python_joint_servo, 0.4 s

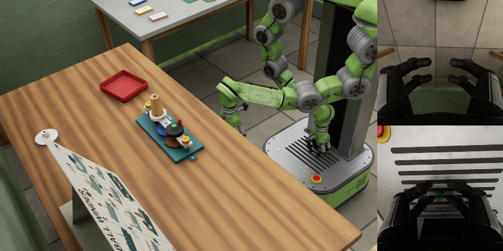R joints -103 -30 31 66 157 80 -9, 28 22 282, 0 0 -100, 0 -100 0, 28, tips 18 -22 147, 18 22 147, -18 22 147, -18 -22 147. L joints -29 10 55 48 60 -148 0, 508 -42 622, 0 0 -100, -1 100 0, 31, tips 18 23 130, 18 -23 130, -18 -23 131, -18 23 130. Torso joints 408. Base. Camera 1224 916 1780, -36 -65 -67, -83 56 -10
right.servo_j([-1.806, -0.521, 0.547, 1.160, 2.739, 1.402, -0.163])
right.gripper.move(0.028)
right.move_thumb(0.018, -0.022, 0.147)
right.move_index(0.018, 0.022, 0.147)
right.move_middle(-0.018, 0.022, 0.147)
right.move_ring(-0.018, -0.022, 0.147)
left.servo_j([-0.510, 0.166, 0.960, 0.843, 1.055, -2.589, 0.008])
left.gripper.move(0.031)
left.move_thumb(0.018, 0.023, 0.130)
left.move_index(0.018, -0.023, 0.130)
left.move_middle(-0.018, -0.023, 0.131)
left.move_ring(-0.018, 0.023, 0.130)
torso.move(0.408)
base.move(0.000, 0.000, 0.000)

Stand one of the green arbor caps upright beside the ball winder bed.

right.servo_j([-1.806, -0.485, 0.514, 1.120, 2.756, 1.355, -0.146])
right.move_index(0.018, 0.021, 0.147)
right.move_middle(-0.018, 0.021, 0.147)
right.move_ring(-0.018, -0.021, 0.146)
left.move_thumb(0.018, 0.024, 0.130)
left.move_ring(-0.018, 0.024, 0.130)
